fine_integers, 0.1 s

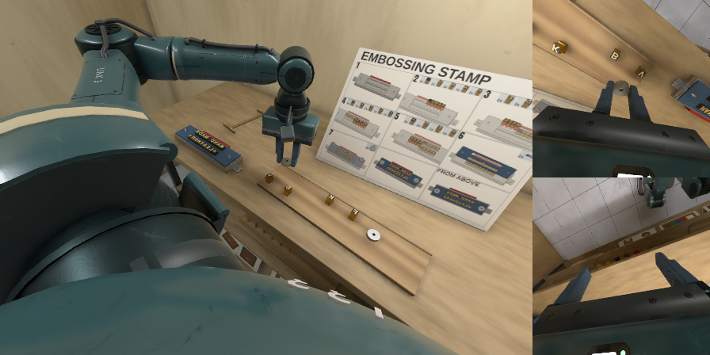R 260 -404 257, 0 0 -100, 0 100 0, 110. L 380 330 84, 0 0 -100, -45 89 0, 25. Base. Head 49 47. Camera 81 61 444, 45 52 -73, 76 -65 0
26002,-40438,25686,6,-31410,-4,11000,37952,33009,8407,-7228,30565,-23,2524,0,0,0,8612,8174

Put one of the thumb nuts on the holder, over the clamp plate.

25988,-40437,25696,6,-31412,5,11000,36011,37066,8396,-13010,28581,-23,34,-9,9,0,8607,8175
